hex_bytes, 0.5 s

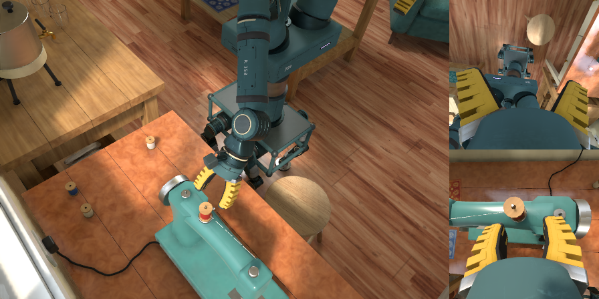R 13 770 436, -41 79 -46, -77 -3 63, 52. L 518 515 871, 0 100 0, -76 0 -65, 87. Camera 1063, 4 80 59, 100 -5 0

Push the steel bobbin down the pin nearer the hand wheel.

38CBCC7766B47BF9F17C5800800800800800800009
